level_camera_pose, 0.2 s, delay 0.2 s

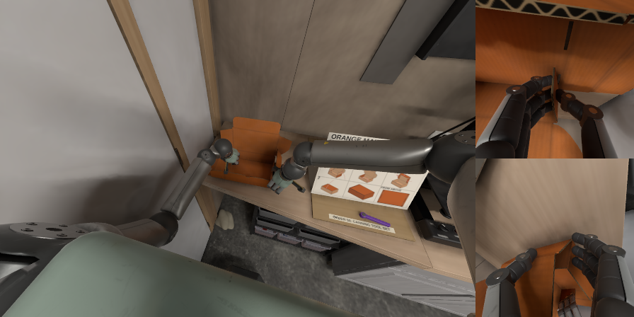R 193 649 407, 1 93 37, -62 30 -73, 56, tips 0 -39 145, 23 36 147, 0 36 146, -23 36 147. L -34 670 561, 11 87 48, -98 2 20, 0, tips 0 8 144, 23 -10 147, 0 -6 147, -23 -3 144. Base. Camera 716, 0 76 64, 100 0 0
R548662352501593537438530427056t500500500i500500500m500500500r500500500 L492668390511587548402502520000t500500500i500500500m500500500r500500500 B500500500

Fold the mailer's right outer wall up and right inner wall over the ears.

R548662352501593537439530427039t500514497i500493499m500494499r500492499 L492672390511588546402501521000t500471482i500517492m500519491r500510496
